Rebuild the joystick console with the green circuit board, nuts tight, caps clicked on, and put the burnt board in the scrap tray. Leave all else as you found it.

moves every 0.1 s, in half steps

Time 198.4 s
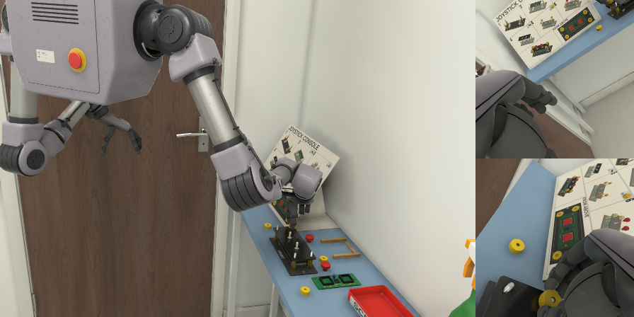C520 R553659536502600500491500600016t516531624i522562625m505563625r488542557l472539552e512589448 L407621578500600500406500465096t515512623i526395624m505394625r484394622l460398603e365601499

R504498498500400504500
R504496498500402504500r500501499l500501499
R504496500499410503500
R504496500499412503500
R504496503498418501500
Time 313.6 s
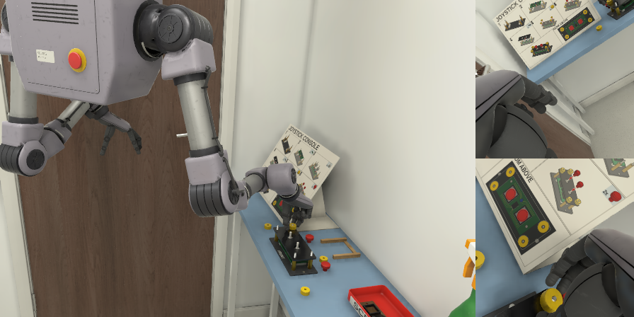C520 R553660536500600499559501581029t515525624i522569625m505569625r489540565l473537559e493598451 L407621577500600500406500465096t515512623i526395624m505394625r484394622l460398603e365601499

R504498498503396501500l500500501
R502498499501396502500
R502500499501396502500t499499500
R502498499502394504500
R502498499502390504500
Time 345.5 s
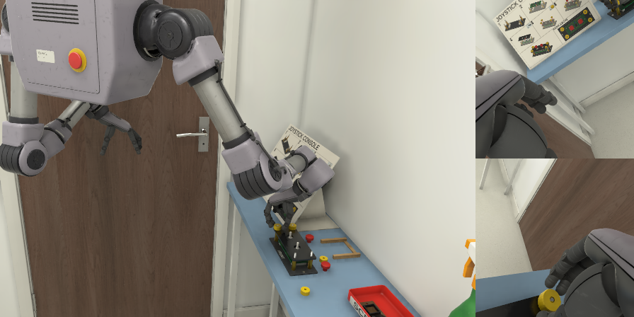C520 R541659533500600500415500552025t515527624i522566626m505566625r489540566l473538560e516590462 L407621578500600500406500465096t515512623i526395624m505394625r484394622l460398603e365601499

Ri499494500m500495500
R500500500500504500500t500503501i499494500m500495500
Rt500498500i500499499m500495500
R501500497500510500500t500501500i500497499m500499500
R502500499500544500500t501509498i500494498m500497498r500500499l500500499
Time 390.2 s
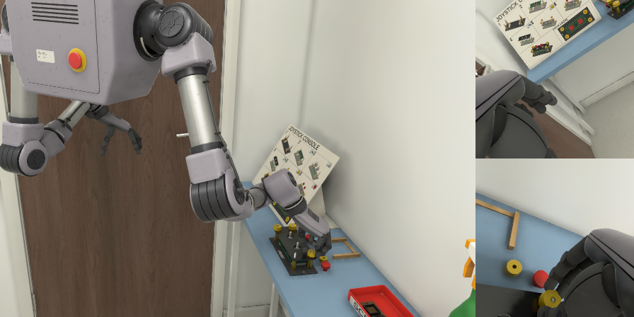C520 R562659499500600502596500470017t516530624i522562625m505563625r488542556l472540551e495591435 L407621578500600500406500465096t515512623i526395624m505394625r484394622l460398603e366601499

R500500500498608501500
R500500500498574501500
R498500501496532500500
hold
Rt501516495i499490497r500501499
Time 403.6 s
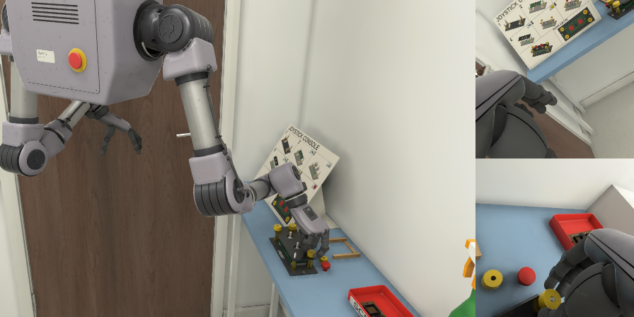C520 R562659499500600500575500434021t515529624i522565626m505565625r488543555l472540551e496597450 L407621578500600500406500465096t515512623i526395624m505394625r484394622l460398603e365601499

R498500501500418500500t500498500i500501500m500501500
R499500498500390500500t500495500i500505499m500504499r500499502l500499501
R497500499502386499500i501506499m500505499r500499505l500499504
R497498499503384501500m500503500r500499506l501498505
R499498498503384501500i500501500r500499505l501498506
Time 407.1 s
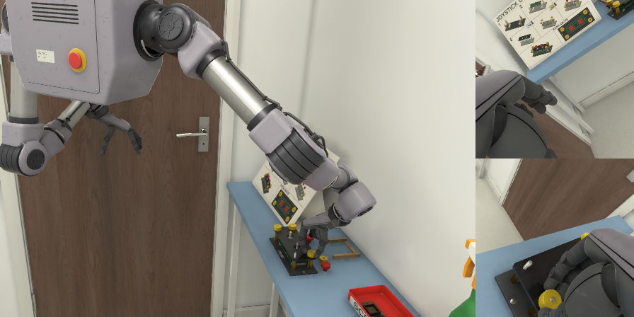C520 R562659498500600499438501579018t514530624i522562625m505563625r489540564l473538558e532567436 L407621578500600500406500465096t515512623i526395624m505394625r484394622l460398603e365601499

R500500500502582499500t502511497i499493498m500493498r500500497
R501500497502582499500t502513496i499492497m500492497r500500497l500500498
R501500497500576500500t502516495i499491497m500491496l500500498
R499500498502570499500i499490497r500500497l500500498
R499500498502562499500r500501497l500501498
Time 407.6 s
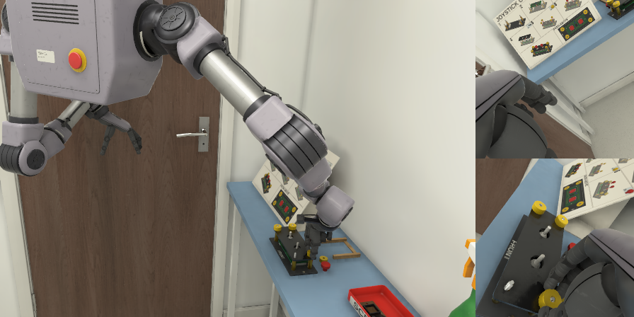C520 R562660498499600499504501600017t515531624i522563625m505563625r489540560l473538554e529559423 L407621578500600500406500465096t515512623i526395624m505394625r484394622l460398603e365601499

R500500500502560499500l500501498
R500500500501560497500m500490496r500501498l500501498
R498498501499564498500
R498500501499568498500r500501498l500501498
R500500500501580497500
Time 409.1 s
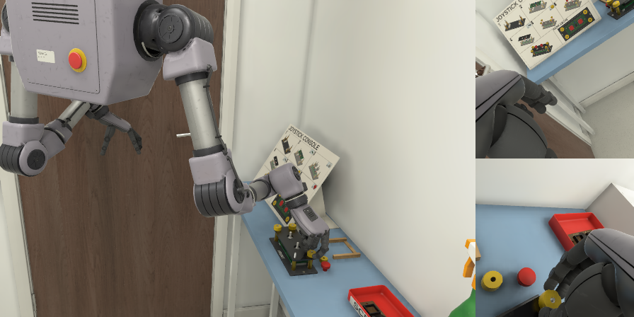C520 R563660499501600501574500433017t514530624i522562625m505562625r488542556l472540551e496597450 L407621577500600500406500465096t515512623i526395624m505394625r484394622l460398603e366601499

R498498501498502501500
Rt503514496i499492497m500492496r500501500
Rt503515495i499491497m500491496
Rt501507498i500496499m500496498
R499500503500498500500t499500500i500499500m500500501r500499500
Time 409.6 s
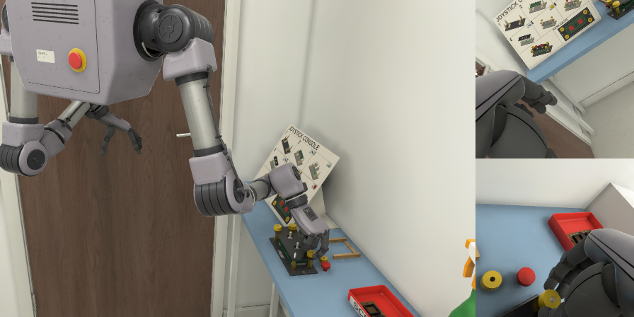C520 R562660499500600500574500433018t515530624i522563625m505563625r488543556l472540551e496597450 L407621578500600500406500465096t515512623i526395624m505394625r484394622l460398603e365601499

Rt499499500i500501500m500501500
R498500501500496500500
R498500501500468500500t500499500i500501500m500501500
R498500501501422502500t500498500i500501500m500501500
R499500498501392502500t500495500i500505499m500505499r500500501l500500501
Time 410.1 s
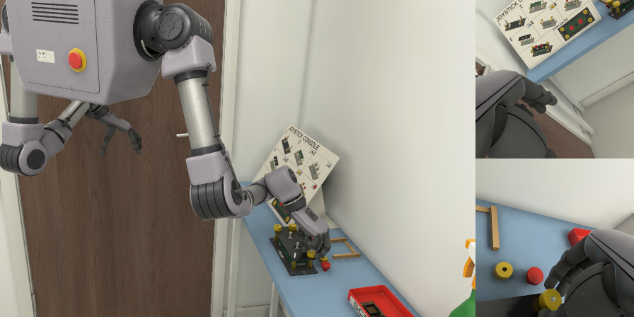C520 R562660499499600500594501466023t514528624i522565626m505566626r488542556l472540551e494595443 L407621578500600500406500465096t515512623i526395624m505394625r484394622l460398603e365601499

R499500498502384499500t501496500i501506499m500505499r500499505l500499504
R499498498502382499500i500504500r500498507l501498505
R497498499503386501500m500501500r500498506l501498506
R499498498503392501500r500499505
R501498497503404501500i500499500l500500503
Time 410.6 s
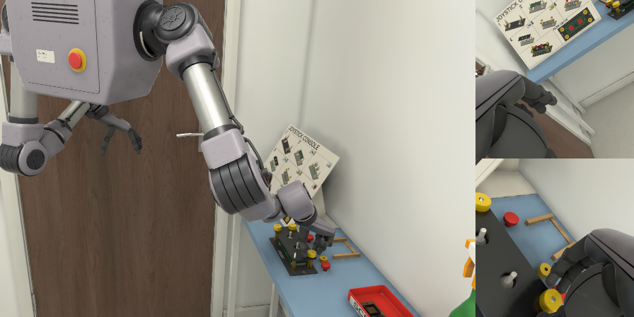C520 R562660499500600499575500566031t515524624i523570625m505570625r489540564l473537558e505577420 L407621577500600500406500465096t515512623i526395624m505394625r484394622l460398603e365601499

R501500497501418502500r500500502l500500502
R502500499501426502500r500500501
R504500498501434502500
R503500496501440502500
R501500497501442502500
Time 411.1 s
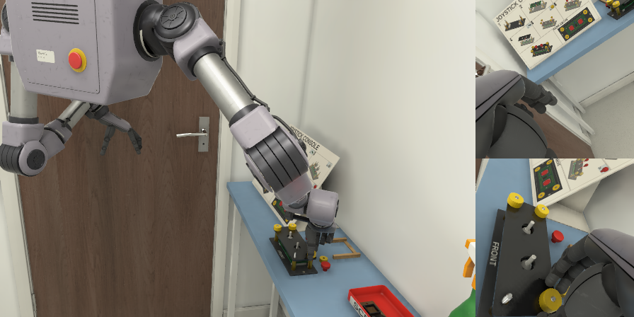C520 R562660498500600500520500598030t515524624i522569625m505570625r489540566l473537559e521564419 L407621578500600500406500465096t515512623i526395624m505394625r484394622l460398603e365601499

R502500499498442501500
R502500499498444501500
R499500498499434503500
R499498498499420503500
R500498500499408503500
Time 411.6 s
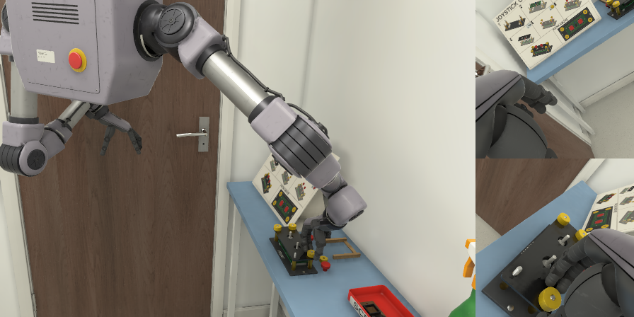C520 R562660498501600500458501591030t515524624i522569625m505570625r489540566l473537559e532561428 L407621578500600500406500465096t515512623i526395624m505394625r484394622l460398603e365601499

R501500502499398503500
R501498502499396503500
R498498501497434504500
R500500500496478502500
R501500497498496501500
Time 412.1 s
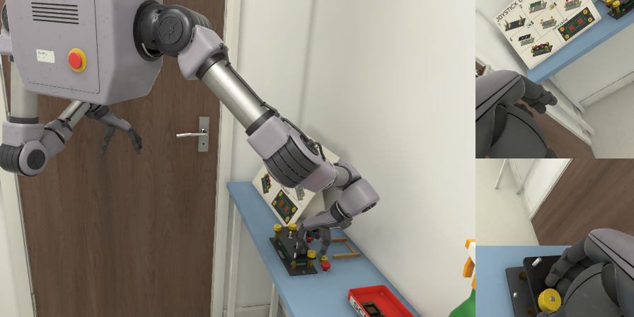C520 R562660498500600500414500552030t515524624i522569625m505570625r489540566l473537559e532572443 L407621578500600500406500465096t515512623i526395624m505394625r484394622l460398603e366601499

hold
hold
Ri500498500m500499500
Rt500504500i500495500m500496500
R500500500500502500500m500496500
Ri500495500m500496500
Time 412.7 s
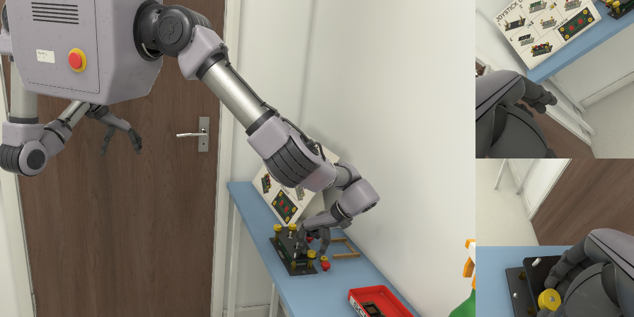C520 R562659498500600500415500552023t515528624i522565625m505566625r489540566l473537559e532572443 L407621578500600500406500465096t515512623i526395624m505394625r484394622l460398603e365601499

R500500500500502500500t500503500i500495500m500496500
R500500500500504500500i500499500m500496501
R500500500500508500500t500503500m500495500
R500500500500534500500t500502500i500496499m500499499
R500500500500564500500t501509498i499492498m500496498r500501498l500500498
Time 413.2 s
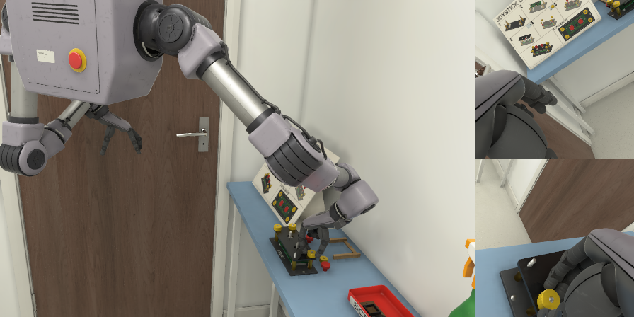C520 R562659498500600500426500568020t515529624i522563626m505563625r489540566l473537559e532570440 L407621578500600500406500465096t515512623i526395624m505394625r484394622l460398603e365601499

R499500498500578500500t502515496i499490497m500495497r500500497
R499500498500582500500t502516495i499490497m500493497r500500497l500500497
R499500498500582500500t503517495i499489497m500492497r500500497
R499500498500578500500t503517494m500492496r500500497l500500498
R499500498502570499500i499488496r500500497l500500498
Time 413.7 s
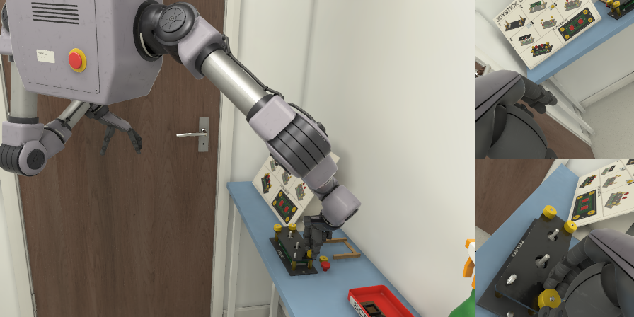C520 R562660498499600499491501600017t515531624i522563626m505563625r489540561l473537556e531559425 L407621578500600500406500465096t515512623i526395624m505394625r484394622l460398603e365601499

R499500498502564499500r500501497l500500498
R498500501502560499500
R498500501501562497500r500501498l500501498
R498498501501562497500
R498500501501566497500m500492497r500501498l500501498
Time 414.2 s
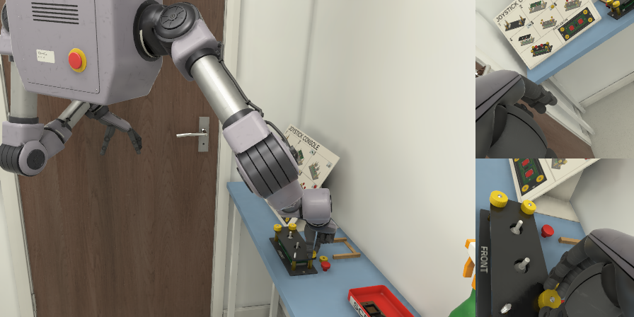C520 R562659499499600500547501588017t514531623i522563626m505563625r488541557l473538553e517567418 L407621578500600500406500465096t515512623i526395624m505394625r484394622l460398603e365601499

R498500501499578498500
R498500501500596500500
R499500503501604497500t504516495r500501499l500501499
R499500503501608497500
R501500502499608498500
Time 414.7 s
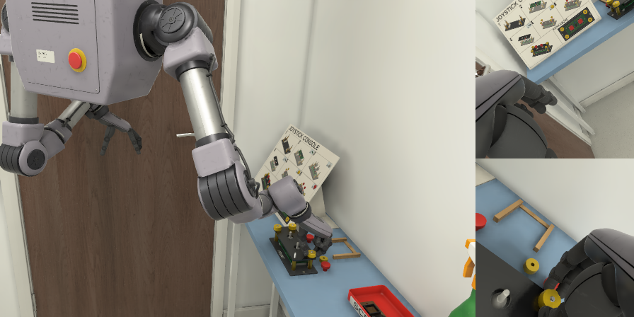C520 R562660499499600501599501516017t515531624i522563626m505562625r488543555l472539551e500583425 L407621577500600500406500465096t515512623i526395624m505394625r484394622l460398603e365601499

R501500502497610499500
R499498503497608499500
R502498504497610499500
R500498504497586499500
R499498503498542501500
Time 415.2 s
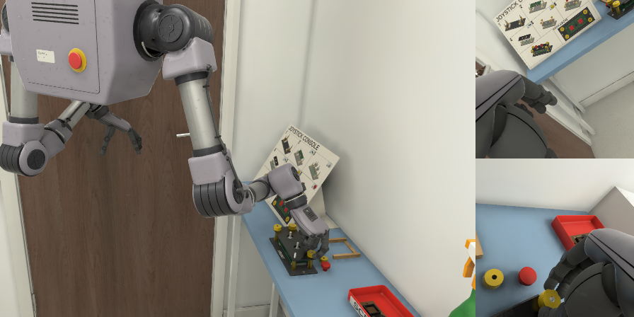C520 R562660499500600501575500434017t515531624i522562625m505563625r488543555l472540551e495596449 L407621578500600500406500465096t515512623i526395624m505394625r484394622l460398603e366601499

hold
R499498503500502500500
hold
hold
Rt502509498i500494499m500496499
R499498503500498500500t501500500i500499500m500499500
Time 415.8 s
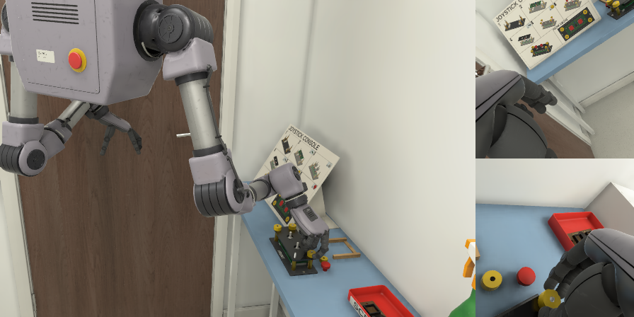C520 R562660499500600501574500433018t515530624i522563626m505563625r488543555l472540551e496597450 L407621577500600500406500465096t515512623i526395624m505394625r484394622l460398603e365601499

Rt500499500i500501500m500501500
R499500503500490500500
R499500503500452500500t500499499i500500499m500501499
R500500500500412500500t500499500i500500499
R499500498500394500500t500496500i500504499m500503499
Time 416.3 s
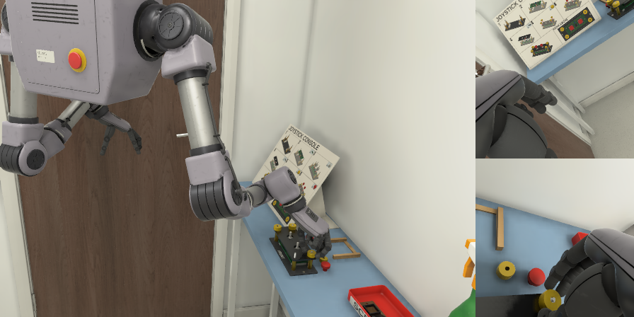C520 R562660499500600500596500472022t515528624i522565625m505565625r488543555l472540551e494594441 L407621577500600500406500465096t515512623i526395624m505394625r484394622l460398603e365601499

R497500499500390500500i500505500m500504500
R496500497503386501500m500503500r500499502l500499501
R498500496503388501500r500499505l500499504
R501498497503398501500r500499505l500499504
R499498498501402502500t500499501m500501501r500499505l500499505
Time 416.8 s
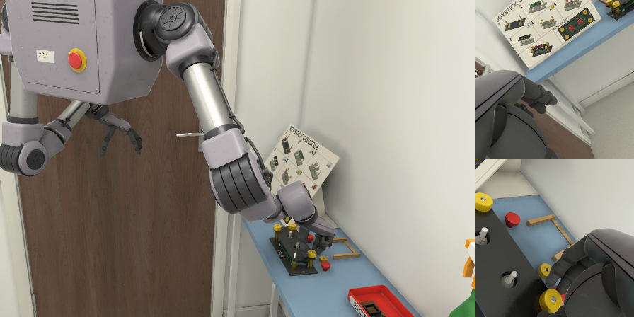C520 R561660499500600499574500567029t515525624i522569625m505569625r488542560l473538555e506577420 L407621578500600500406500465096t515512623i526395624m505394625r484394622l460398603e365601499

R501498497501414502500r500499505l500499505
R504498498503430501500r500499505
R504500498501438502500r500499503
R503500496499440503500r500499502
R501500497498442501500
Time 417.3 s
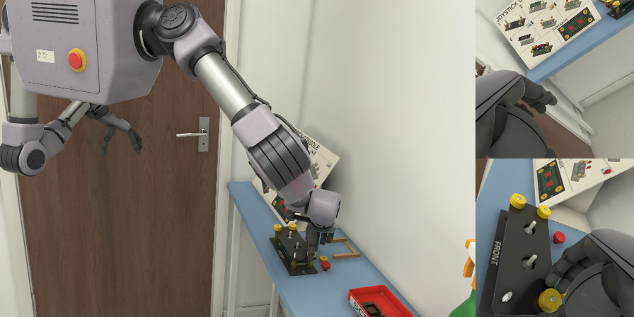C520 R562660498500600500518500598030t515524625i522569625m505570626r489540566l473538559e522564419 L407621578500600500406500465096t515512623i526395624m505394625r484394622l460398603e365601499

R502500499500444500500
R500500500499438503500
R499500498499432503500
R500498500499428503500
R500498500499414503500
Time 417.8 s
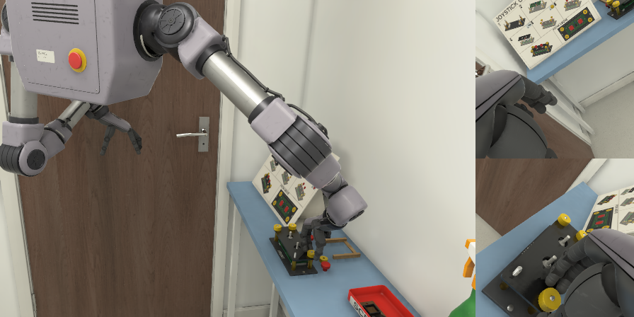C520 R562660498501600500456501590030t515524625i523570625m505569626r489540566l473538559e532561428 L407621577500600500406500465096t515512623i526395624m505394625r484394622l460398603e365601499

R500500500499402503500
R500498500499430503500
hold
R499500498496494502500
hold
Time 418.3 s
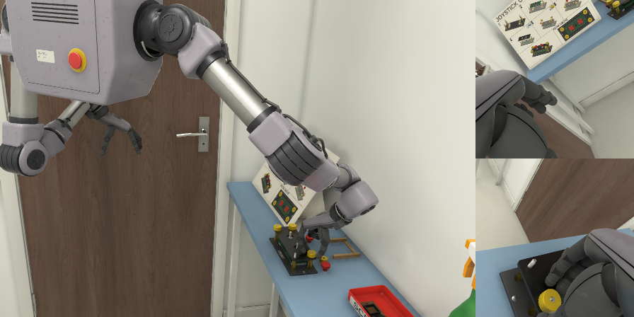C520 R562659498500600500424500565030t515524625i523570625m505569626r489540566l473538559e532569438 L407621577500600500406500465096t515512623i526395624m505394625r484394622l460398603e365601499

hold
R501502497500502500500t500502500i500499500m500498500
Rt500505500i500496500m500495500
R499500498499502498500t500506500i500495500m500494500
R500500500499504498500t500505500i500495500m500494500
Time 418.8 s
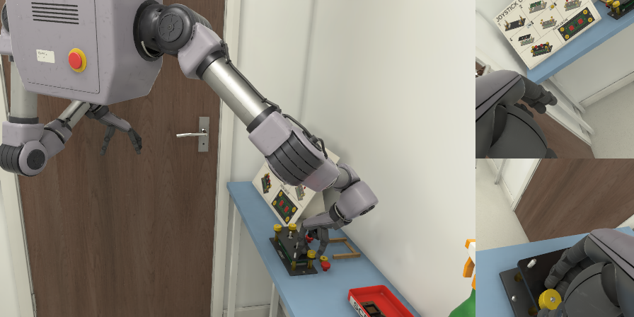C520 R562660498500600499425501566021t515529625i522566625m505565626r489540566l473538559e532569438 L407621578500600500406500465096t515512623i526395624m505394625r484394622l460398603e365601499

R500500500t500505500i500495500m500494500
R500500500500506500500t501500500i500495500m500499499
R500500500500528500500t501505498i500498499m500496498
R500500500500552500500t502515495i500495498m500493496r500501498l500500498
R502500499500564500500t503523492i499492497m500489496r500500497
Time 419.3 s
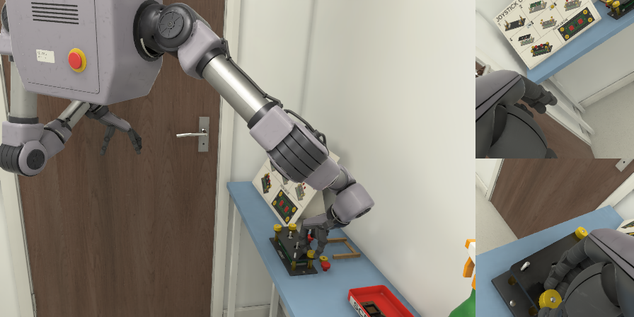C520 R562660498500600499446501584018t514531624i522563625m505564626r489540565l473538558e532565433 L407621578500600500406500465096t515512623i526395624m505394625r484394622l460398603e365601499

R500500500502566499500t503525491i499489496m500487494r500500497l500500497
R500500500502566499500r500500497
R503500501500566500500i499490497r500500497l500500498
R503500501500562500500t507523492m500486494r500500497l500500498
R503500501501560497500r500500497l500500498
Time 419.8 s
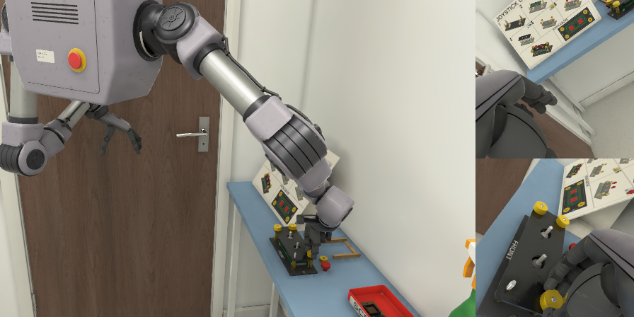C520 R562660498499600499503501600016t511532624i522562625m505564625r489540560l473538555e529559423 L407621578500600500406500465096t515512623i526395624m505394625r484394622l460398603e365601499

R502500499500478500500
Rt508523492m500487495r500501497l500501498
hold
hold
Rt503523491i499488496r500501499l500501498
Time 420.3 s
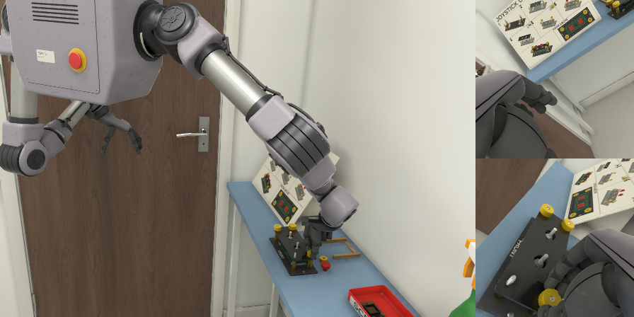C520 R562660498499600499488501599016t516532624i522563625m505563625r488541557l473539552e531559424 L407621578500600500406500465096t515512623i526395624m505394625r484394622l460398603e365601499

R499500498500508500500
R497500499500526500500t502517494i499491497m500491496r500501499l500501499
R497500499500540500500t502516495i499492497m500491497r500501499l500501499
R497500499500544500500t503518494i499491497m500490496
R500498500502544499500t505521493i499490497m500488495
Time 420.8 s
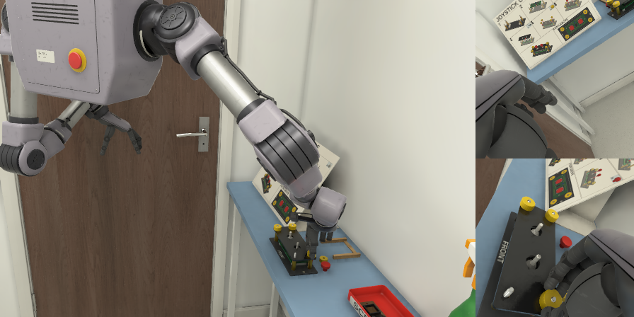C520 R561660498499600499517501598017t512532624i522562625m505564626r488543556l472540550e526561420 L407621578500600500406500465096t515512623i526395624m505394625r484394622l460398603e365601499

R500498500502544499500t507523492i499489497m500486494
R500500500499536498500t508523492
R500500500499520498500
Rt509523492
hold
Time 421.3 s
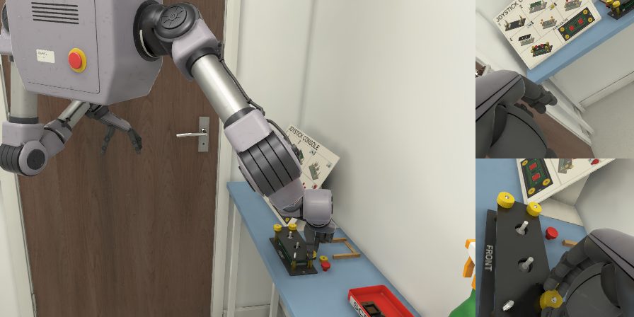C520 R561660498500600500536500593016t512532624i522562625m505564626r488543555l472540550e518566418 L407621578500600500406500465096t515512623i526395624m505394625r484394622l460398603e365601499

R502500499500502500500
Rt505513496i500495498m500492497
Rt500501500i500499500m500499500
Rt500499500i500501500m500501500
hold
Rt501500500i500501500m500501500
Rt501499500i500501500
Rt500496500i500504500m500504500
Rt502492500i501509500m500507499r500498504l500498504
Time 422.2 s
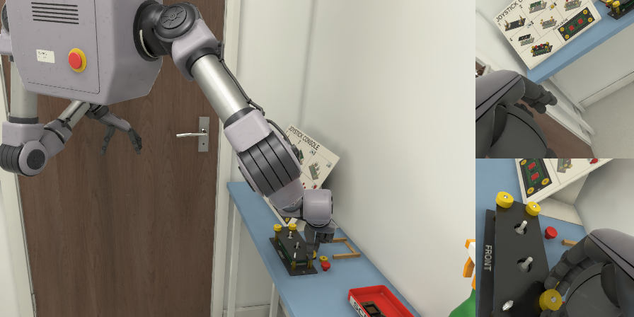C520 R561660498500600500537500593023t511528624i522565625m505567626r488543555l472540550e518566418 L407621578500600500406500465096t515512623i526395624m505394625r484394622l460398603e365601499

Rt503494500i501509500m500505499r500499505l500499505
Ri500504500m500502499r500500506l500500506
Rr500499506l500499505
Rr500499505
R500492500i500499500r500499504l500499502
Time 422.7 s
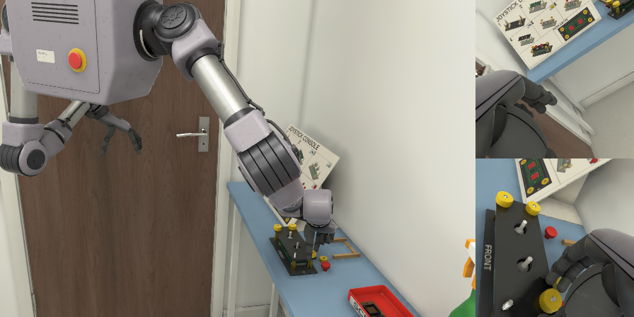C520 R561660498500600500537500593034t514522624i523572625m505572625r489541564l473538558e518566418 L407621578500600500406500465096t515512623i526395624m505394625r484394622l460398603e365601499

R500480500l500500501
R506474503500490500500l500500501
R516476514500470500500
R524480521500456500500
R527488522498450501500
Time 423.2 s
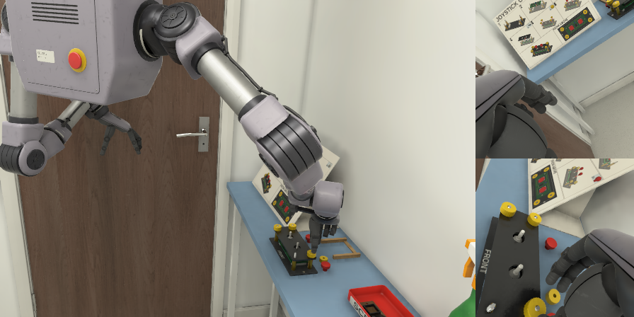C520 R564654501500600500519500598034t514522624i523571625m505572625r489540566l473538559e528558420 L407621578500600500406500465096t515512623i526395624m505394625r484394622l460398603e365601499

R526496520498450501500
R523500522501446502500
R524504524501440502500
R525510523501438502500
R524518521500438500500
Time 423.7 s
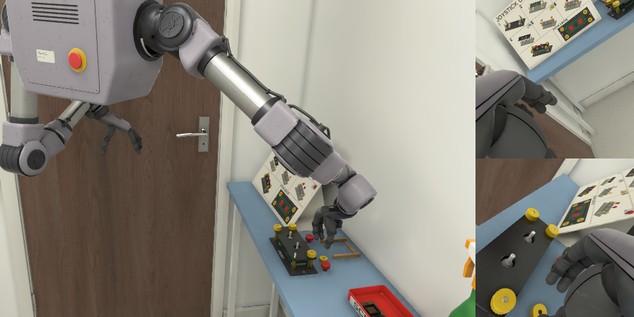C520 R572655506500600500467500594034t514522624i523571625m505572625r489540566l473538559e534564435 L407621578500600500406500465096t515512623i526395624m505394625r484394622l460398603e366601499

R518528518498440501500
R514538513498446501500
R505536509498460501500
R499526503497480499500
R499514498
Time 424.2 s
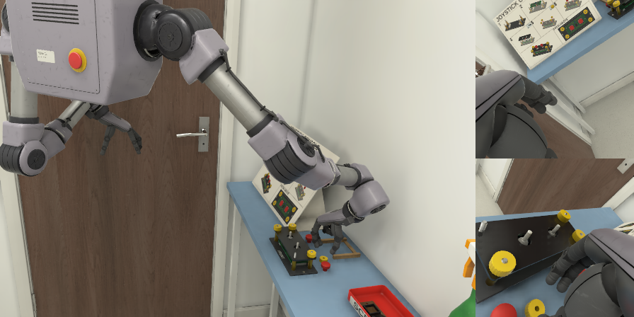C520 R575663510500600500432500573034t514522624i523571625m505572625r489540566l473538559e533577458 L407621578500600500406500465096t515512623i526395624m505394625r484394622l460398603e366601499

hold
hold
hold
hold
R501516502
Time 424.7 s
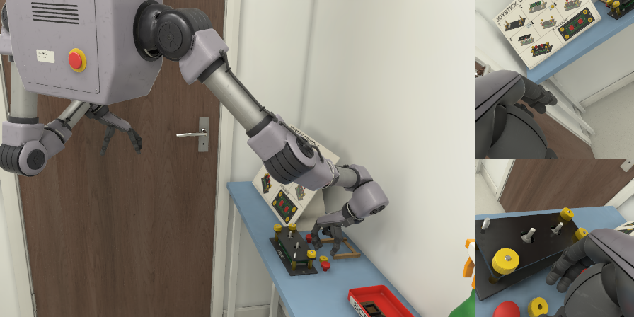C520 R575664509500600499432501573034t514522624i523571625m505572625r489540566l473538559e533577458 L407621578500600500406500465096t515512623i526395624m505394625r484394622l460398603e365601499

R502532504501500502500
R500538504
R500534500
R499522498
hold
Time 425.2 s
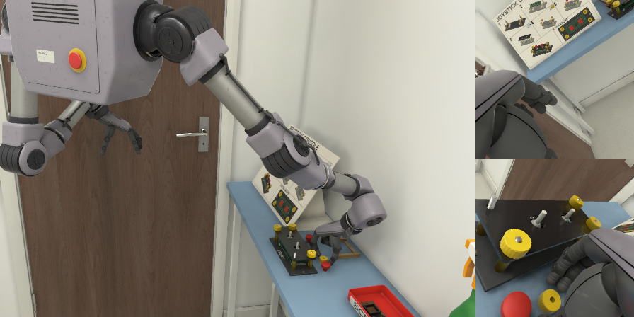C520 R575672510499600500432500573034t514522624i523571625m505572625r489541566l473538559e532579470 L407621578500600500406500465096t515512623i526395624m505394625r484394622l460398603e365601499

hold
hold
Rt501503500i500496500m500497500
Rt501504500i500495500m500495500
Rt500504500i500495500
Rt500504500i500495500m500495500
